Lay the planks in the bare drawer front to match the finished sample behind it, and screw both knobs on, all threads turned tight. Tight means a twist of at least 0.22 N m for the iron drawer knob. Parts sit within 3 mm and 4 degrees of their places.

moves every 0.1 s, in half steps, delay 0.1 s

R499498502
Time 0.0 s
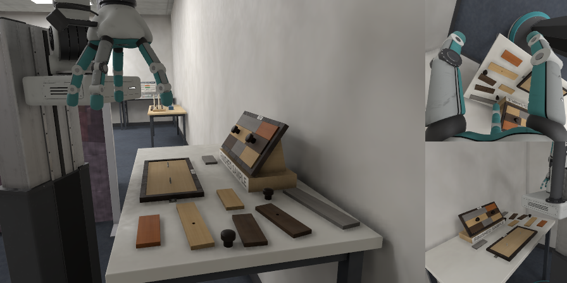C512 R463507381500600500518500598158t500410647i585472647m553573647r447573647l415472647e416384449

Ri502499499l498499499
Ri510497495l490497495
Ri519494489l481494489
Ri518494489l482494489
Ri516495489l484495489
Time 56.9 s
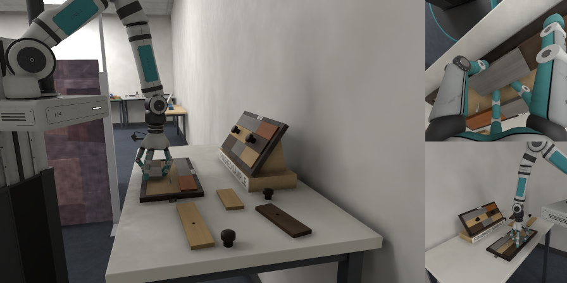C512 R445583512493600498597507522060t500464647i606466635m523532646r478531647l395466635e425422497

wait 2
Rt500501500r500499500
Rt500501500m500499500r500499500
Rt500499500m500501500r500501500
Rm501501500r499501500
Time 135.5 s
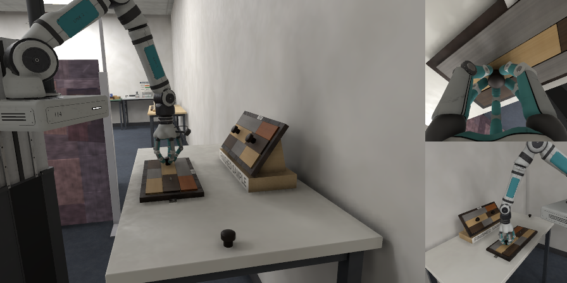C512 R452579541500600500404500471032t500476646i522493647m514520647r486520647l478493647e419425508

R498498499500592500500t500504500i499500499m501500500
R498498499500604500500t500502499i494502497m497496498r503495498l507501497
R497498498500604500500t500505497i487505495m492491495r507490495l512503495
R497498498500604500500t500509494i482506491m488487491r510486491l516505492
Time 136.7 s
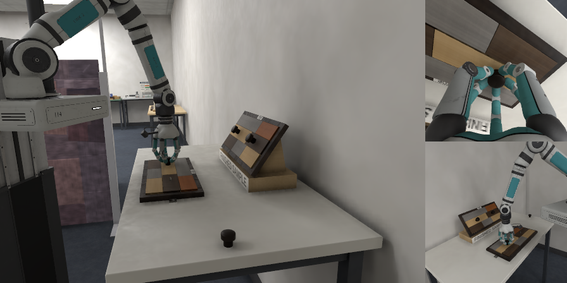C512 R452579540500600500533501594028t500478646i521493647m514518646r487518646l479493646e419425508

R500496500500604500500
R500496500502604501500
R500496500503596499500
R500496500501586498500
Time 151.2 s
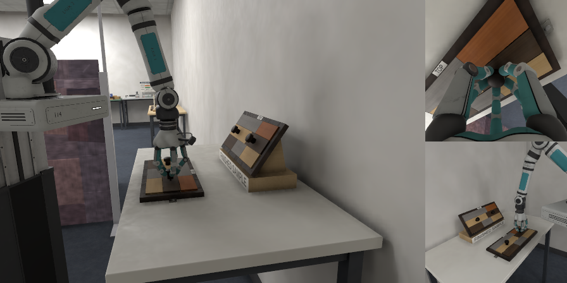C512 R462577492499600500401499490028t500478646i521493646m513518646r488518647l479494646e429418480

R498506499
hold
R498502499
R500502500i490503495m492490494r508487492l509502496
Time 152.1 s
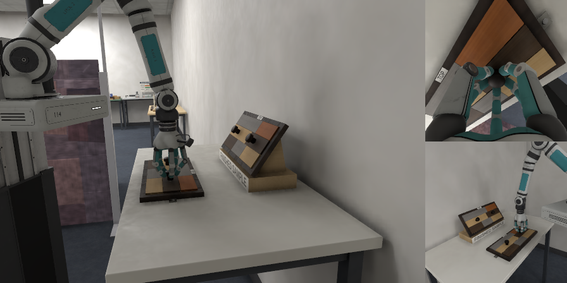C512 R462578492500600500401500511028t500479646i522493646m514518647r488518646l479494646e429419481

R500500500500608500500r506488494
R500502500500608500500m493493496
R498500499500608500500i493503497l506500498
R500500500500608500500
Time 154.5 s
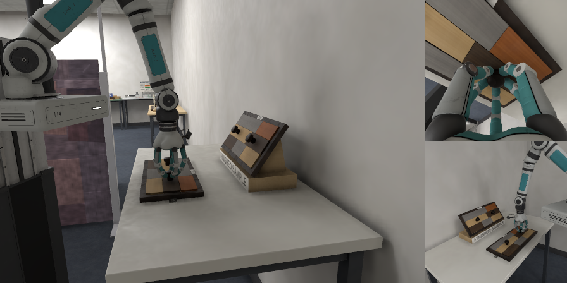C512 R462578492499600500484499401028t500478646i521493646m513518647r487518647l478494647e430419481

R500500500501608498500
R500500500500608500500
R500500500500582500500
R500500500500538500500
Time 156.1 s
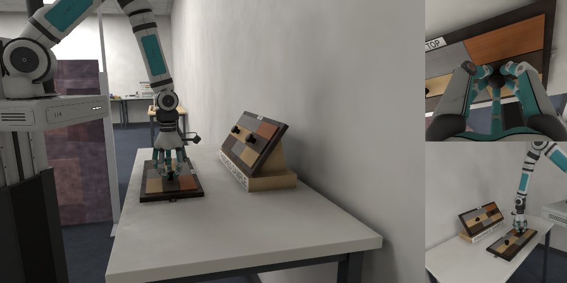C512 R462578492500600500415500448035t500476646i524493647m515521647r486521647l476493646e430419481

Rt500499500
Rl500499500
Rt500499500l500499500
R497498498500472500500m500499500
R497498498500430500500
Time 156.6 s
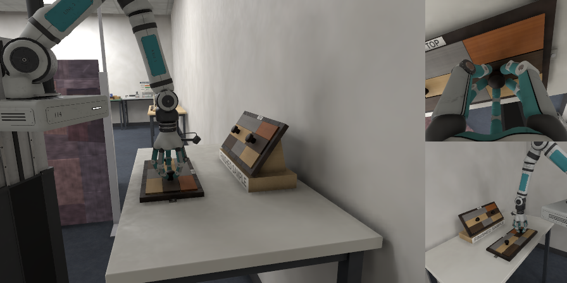C512 R462578492500600500415500448038t500474646i525492647m516523646r484522646l475492646e430419481

R498498499500404500500r500499500
R498500499500396500500
R498500499500394500500
R498498499500394500500
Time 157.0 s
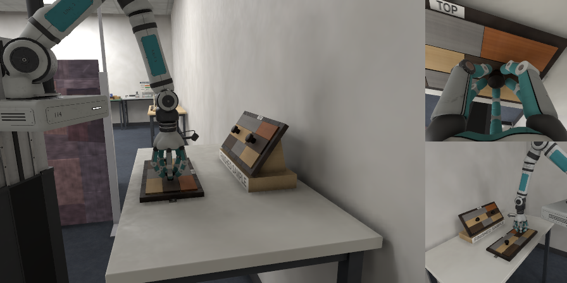C512 R462578492500600500462500408038t500473646i525492647m516522646r484522646l475492647e430419481

R497498498500394500500
R497498498500394500500
R498498499500394500500
R498498499500394500500
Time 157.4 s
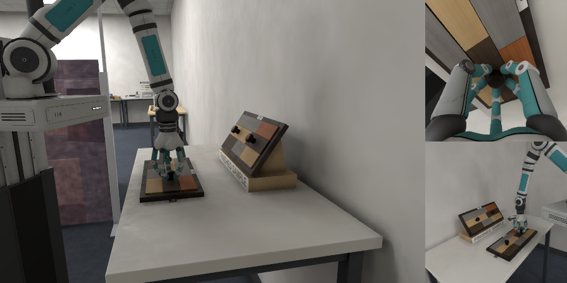C512 R462578492500600500539500408038t500473646i525492647m516522646r484522646l475492647e430419481

R498498499500394500500
R497498498500394500500
R498498499500394500500
R498498499500394500500
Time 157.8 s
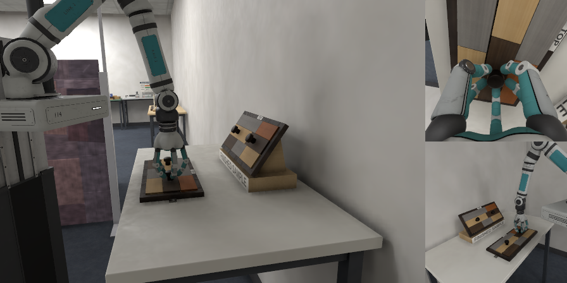C512 R462578492500600500593500463038t500473646i525492647m516522646r484522646l475492647e430419481

R498498499500394500500
R497498498500394500500
R497498498500394500500
R498498499500394500500
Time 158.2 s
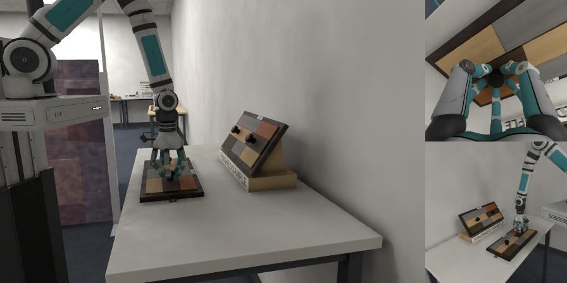C512 R462578492500600500592500540038t500473646i525492647m516522646r484522646l475492647e430419481

R498498499500394500500
R498500499500394500500
R498500499500394500500
R498498499500394500500
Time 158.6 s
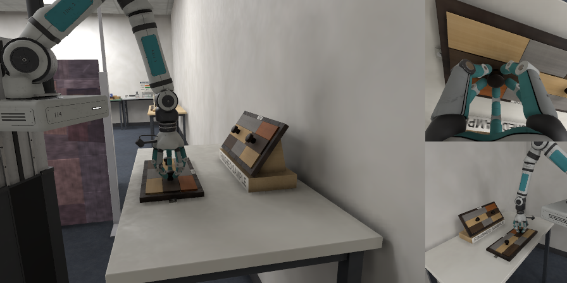C512 R462578492500600500536500593038t500473646i525492647m516522646r484522646l475492647e430419481

R497498498500396500500
R497498498500396500500
R498498499500394500500
R498498499500394500500
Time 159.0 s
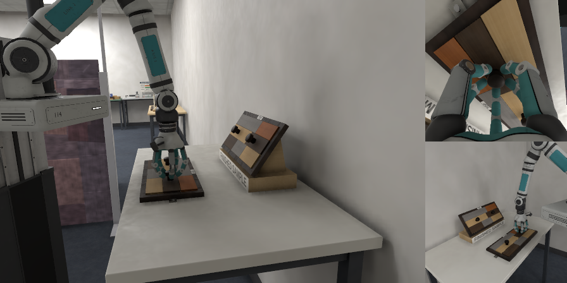C512 R462578492500600500460500592038t500473646i525492647m516522646r484522646l475492647e430419481

R498498499500394500500
R498498499500394500500t500502500i497500500m499498500r501498500l503501500
R498498499500394500500t500504500i495501500m497497500r503496500l505501500
R497498498501420498500i495501500m497497500
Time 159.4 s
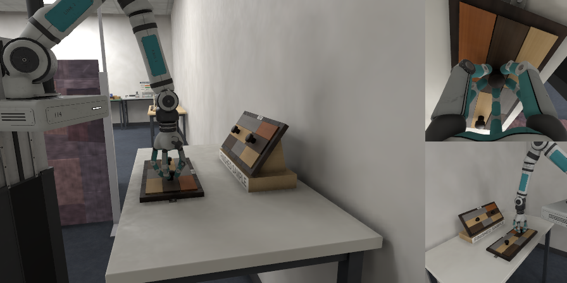C512 R462578492500600500407500536037t500474646i525492647m516521646r484521646l475492647e430419481

R497498498501498498500t500504500i499500499m497496500r503496500l505501500
R498498499500572500500t500499500i500500499m501500500r501498500l502501500
R498498499500602500500t500503499i494502497m498496498r503496498l505502497
R498500499500608500500t500506497i489504495m494493495r505492495l509503495
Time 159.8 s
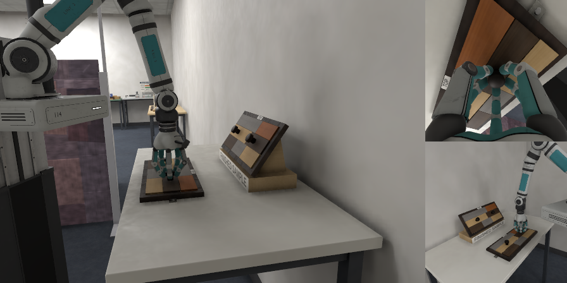C512 R462578492500600500404500528031t500477647i523492647m514519647r487519647l479493647e430419481

R498500499500608500500l509502495
R498498499500606500500i490505496
R498498499500606500500l509501496
R497498498501608498500
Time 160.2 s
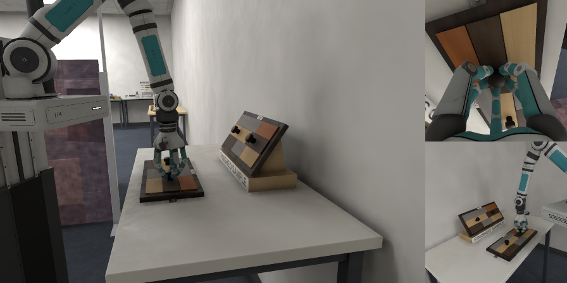C512 R462578492500600500453500588029t500477646i522493646m514518646r487518646l479494646e430419481

R497498498501608498500
R498498499500606500500
R497498501500606500500
R497498501500606500500
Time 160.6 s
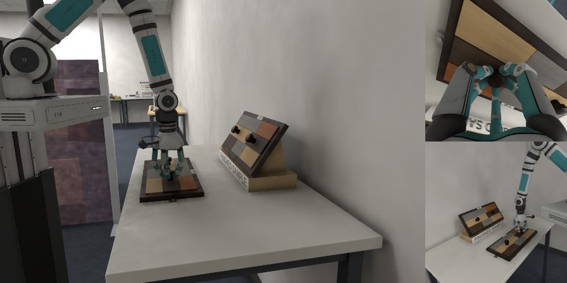C512 R462578492500600500530500595029t500477646i522493647m513518646r487518646l479493646e430419481

R498498499501606498500
R498498499501608498500
R497498501503608499500
R497498501502606501500
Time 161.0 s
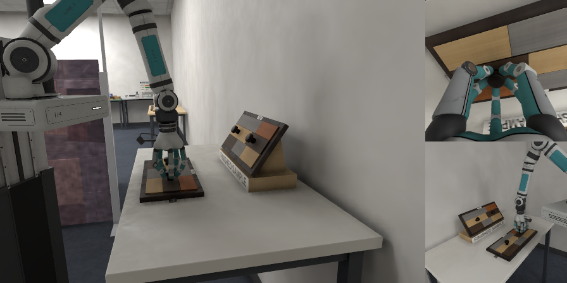C512 R462578492500600499589500546029t500477646i521493647m513518646r486517646l479493646e430419481

R498496499500606500500
R498498499500608500500
R497498501501608498500
R498496499501606498500
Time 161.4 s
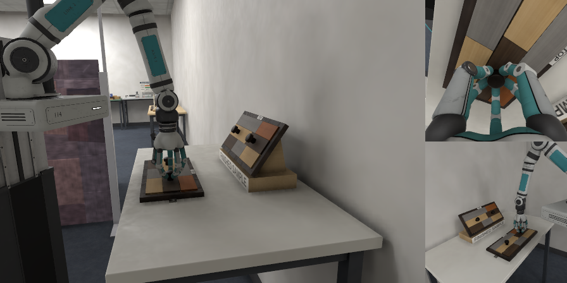C512 R462578492500600500595500468029t500477646i521494647m513519646r486518646l479493646e430419481

R500496500500606500500
R500498500500608500500
R498498499500608500500i492503496m496494497l510501495
R498496499501606498500
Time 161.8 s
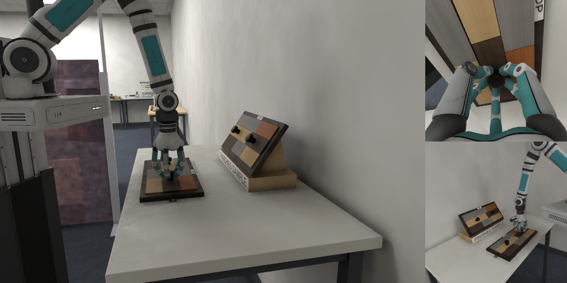C512 R462578492499600500544500410029t500478646i521494647m513519646r486518646l479493646e430419481

R500496500501606498500
R500496500500606500500
R498496499500606500500
R498496499500606500500
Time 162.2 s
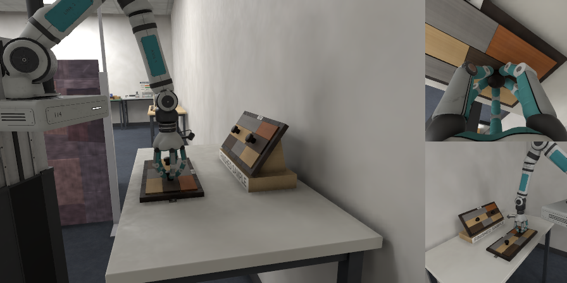C512 R462578492500600500467500406029t500478646i522494647m513519646r486518646l479493646e430419481

R498496499500604500500
R498496499500572500500
R498496499500530500500
Rt500504498i493502497m496495497r505494496l508500496
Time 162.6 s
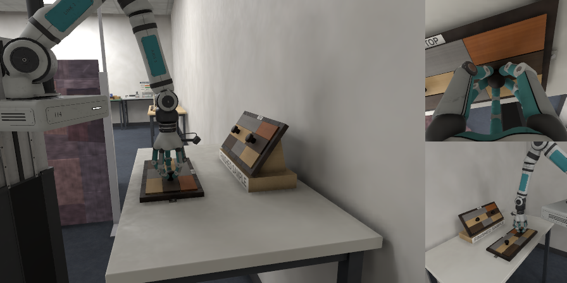C512 R462578492500600500414500449029t500478646i522494647m513519646r487518646l479493646e430419481

Rt500503498i494502498m497496498r504495497l507500497
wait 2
Rt500502499i496501498m498498499r503497498l504500498
R498498499t500501500i499500500m500499500r500499500l501500500
Rt500499500i501500500m500501500r500501500l499500500
Rr500501500
Rt500499500i501500500m501501500r500501500l499500500
Rt500498500i501499500r499501500l499499500
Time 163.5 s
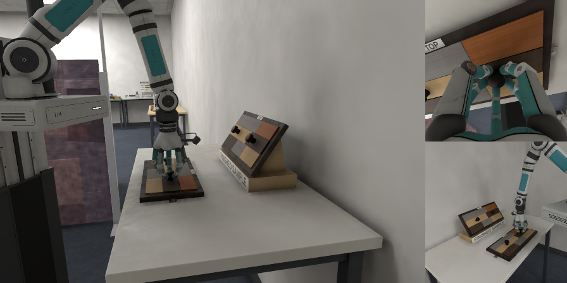C512 R462578492500600500413500451034t500476646i524493647m514521647r485520647l477493647e430419481

Ri502499499m501501499r499501499
Rt500499500
Ri502499500m501501500r499501500l498499500
Rt500499500
R498498499500484500500l498500500
R498498499500442500500r500501500
R498498499500408500500t500499501l499500500
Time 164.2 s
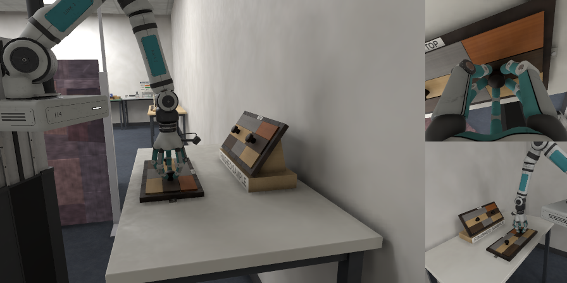C512 R462578492499600500415500447037t500474646i526492647m515522646r484521646l475492647e430419481

R497500498501396498500r500501500
R497500498501394498500
R498498499500394500500
R498496499500394500500
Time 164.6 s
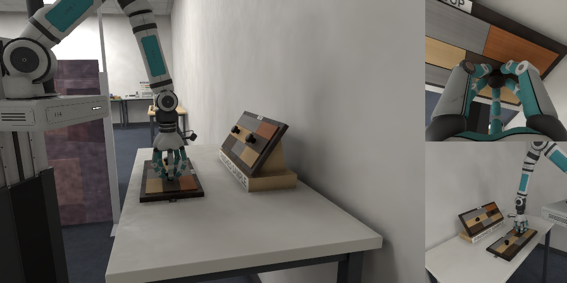C512 R462579492500600500472500404038t500473647i526492647m515522646r485522646l475492647e430419481

R498498499500392500500
R498498499500392500500
R498498499500394500500
R498498499500394500500
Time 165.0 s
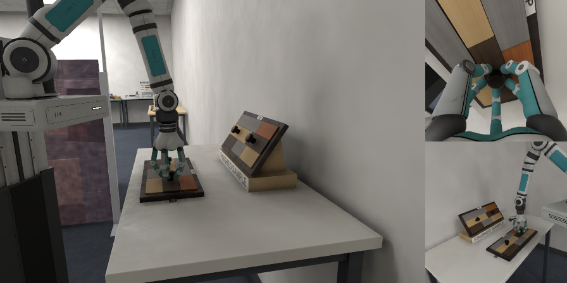C512 R462578492500600500549500413038t500473647i526492647m515522646r485522646l475492647e430419481

R497498498500394500500
R497498498500394500500
R498498499500394500500
R498498499500392500500
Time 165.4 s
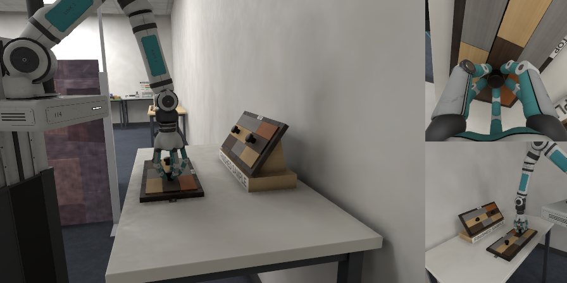C512 R462578492500600500597500474038t500473647i526492647m515522646r485522646l475492647e430419481

R498498499500392500500
R498498499500394500500
R498500499500394500500
R497500498500394500500
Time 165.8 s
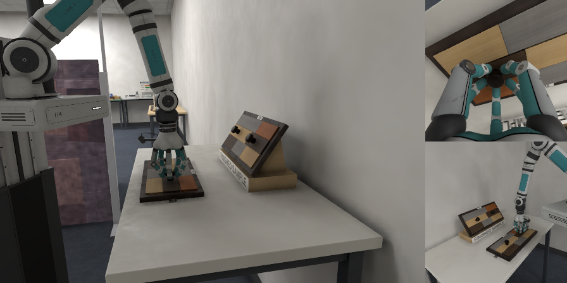C512 R462578492500600500586500551038t500473647i526492647m515522646r485522646l475492647e430419481

R497498498500394500500
R498496499500394500500
R498498499500392500500
R498498499500392500500
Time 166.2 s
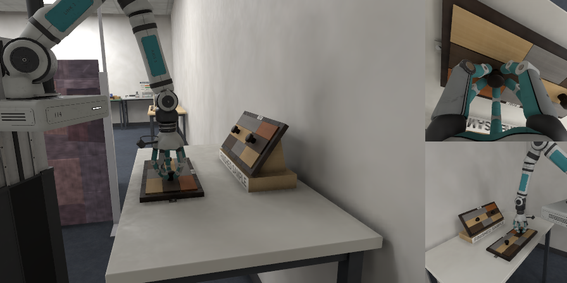C512 R462578492500600500524500597038t500473647i526492647m515522646r485522646l475492647e430419481

R498498499500394500500
R498498499500394500500
R497498498500394500500
R497498498500394500500
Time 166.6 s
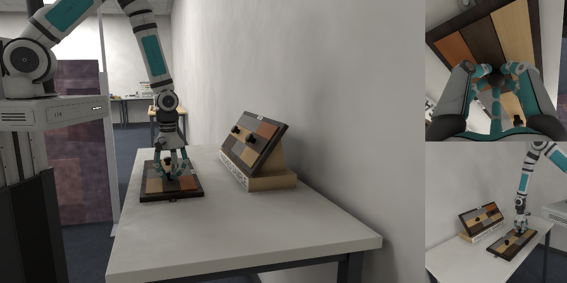C512 R462578492500600500447500585038t500473647i526492647m515522646r485522646l475492647e430419481

R498498499501392498500t500502500i498500500m500499500r500499500l502501500
R498498499501392498500t500506500i495501500m498496500r502496500l505502500
R498498496500404500500i494502500
R498498496500474500500t500506500i494502500m497496500r503496500l505502500
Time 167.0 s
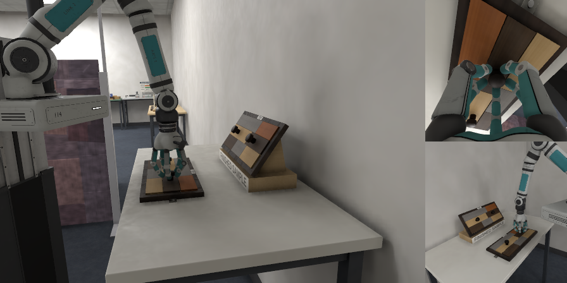C512 R462578492500600500402500522035t500475647i524492647m515521646r485521646l476492647e430419481

R498500499500554500500t500500499i499500499m500499500r503496500l503501500
R497500501500598500500t500504498i495501497m498497498r502497498l505501498
R497500501500608500500t500507496i490504494m494493495r504493495l509502495
R498500499500608500500t500509496i489505494m493493495r504493495l510502495
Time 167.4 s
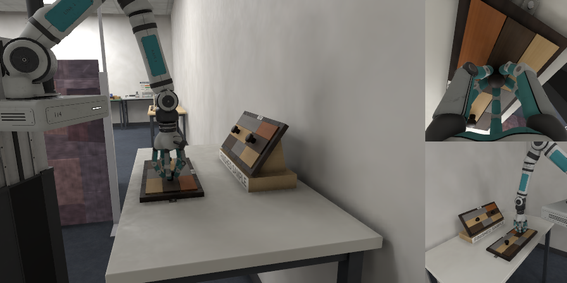C512 R462578492500600500408500540031t500477647i523492647m515519647r487519647l479494647e430419481

R498498499500606500500i489505495
R498498499500606500500l509501496
R497498501500606500500t500507497
R497498501501608498500
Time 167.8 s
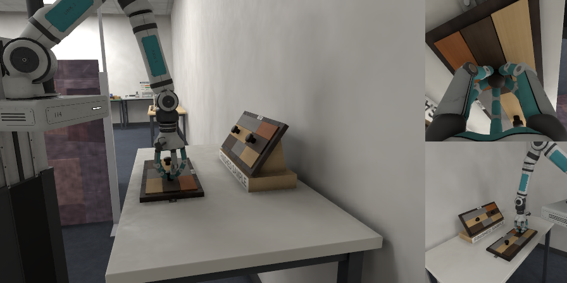C512 R462578492500600500465500594029t500478647i522493647m514518646r487518646l479494646e430420481

R497498501501608498500
R498498499500606500500
R498498499500606500500
R497498501501606498500
